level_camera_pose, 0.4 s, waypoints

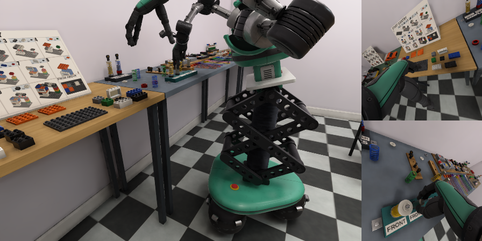R -25 174 1121, -1 100 2, -24 -2 97, 13, tips 15 32 125, 24 60 125, 6 60 126, -10 43 56, -22 42 51. L -85 21 634, 1 100 1, 99 -1 -11, 96, tips 15 12 123, 21 -106 124, 4 -106 125, -13 -107 122, -28 -104 102. Base. Camera 1042, -1 41 91, 100 3 0
R494544530499600502476498597013t500500500i500500500m500500500r500500500l500500500 L479505408501600501599499489096t500500500i500500500m500500500r500500500l500500500 B500500500

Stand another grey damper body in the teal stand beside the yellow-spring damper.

R494544530499600502476498597019t501497500i500504500m500503500
